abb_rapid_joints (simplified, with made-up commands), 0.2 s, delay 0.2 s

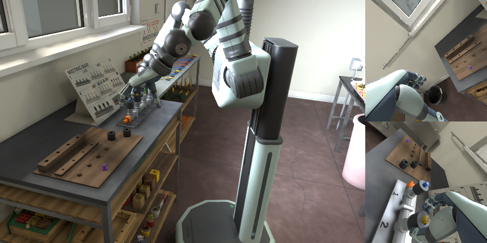R joints 136 33 -17 107 -26 -11 -69, 477 -320 115, 0 0 -100, 76 65 0, 44, tips 13 11 104, 20 68 105, 5 68 105, -9 34 56. L joints 160 -14 -62 125 -56 -16 -18, 407 352 345, 0 0 -100, -100 0 0, 81, tips 13 10 103, 18 -89 104, 3 -89 105, -11 -90 102. Torso joints 709. Base. Camera 349 1122 662, -7 -90 -43, -100 6 5
T_ROB_R: MoveAbsJ [136.4,32.5,-16.6,106.9,-25.9,-10.7,-69.3], v10, fine, tool0;
T_ROB_R: g_MoveTo 44.4;
T_ROB_R: Set_thumb [13.2,11.1,104.3];
T_ROB_R: Set_index [19.6,67.9,105.2];
T_ROB_R: Set_middle [5.3,68.3,104.8];
T_ROB_R: Set_ring [-8.7,33.6,55.6];
T_ROB_L: MoveAbsJ [160.2,-14.1,-61.6,125.1,-56.3,-15.8,-17.6], v10, fine, tool0;
T_ROB_L: g_MoveTo 80.6;
T_ROB_L: Set_thumb [12.6,10.3,103.3];
T_ROB_L: Set_index [17.7,-89.0,104.3];
T_ROB_L: Set_middle [3.4,-89.5,105.3];
T_ROB_L: Set_ring [-10.6,-90.1,102.1];
Set_torso [709.4];
Set_base [0.0,0.0,0.0];

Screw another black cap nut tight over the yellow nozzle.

T_ROB_R: MoveAbsJ [122.7,30.8,-12.9,81.4,-42.0,-49.6,-93.3], v600, fine, tool0;
T_ROB_R: g_MoveTo 44.7;
T_ROB_R: Set_thumb [13.6,11.0,104.2];
T_ROB_R: Set_index [19.6,67.8,105.1];
T_ROB_R: Set_middle [4.6,68.4,104.7];
T_ROB_R: Set_ring [-8.7,33.6,55.7];
T_ROB_L: MoveAbsJ [160.2,-14.1,-61.6,125.1,-56.3,-15.8,-17.7], v10, fine, tool0;
Set_base [0.1,0.1,0.0];
